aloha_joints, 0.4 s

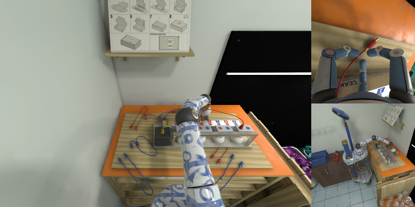R joints -9 72 -53 62 50 43 67, 716 -236 890, 30 -31 -90, -30 -93 22, 22, tips 0 -19 132, 17 9 133, -17 9 132. Torso joints 571. Base. Head 0 40. Camera 25 151 1605, 76 0 -64, 0 -100 0
[-0.152, 1.253, -0.919, 1.089, 0.880, 0.753, 1.172, 0.16, 0.000, -0.019, 0.132, 0.017, 0.009, 0.133, -0.017, 0.009, 0.132, 0.571, 0.000, 0.000, 0.000, 0.002, 0.701]

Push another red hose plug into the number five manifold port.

[-0.158, 1.217, -0.933, 1.093, 0.862, 0.784, 1.175, 0.16, 0.000, -0.019, 0.132, 0.016, 0.010, 0.133, -0.017, 0.010, 0.133, 0.571, 0.000, 0.000, 0.000, 0.002, 0.701]
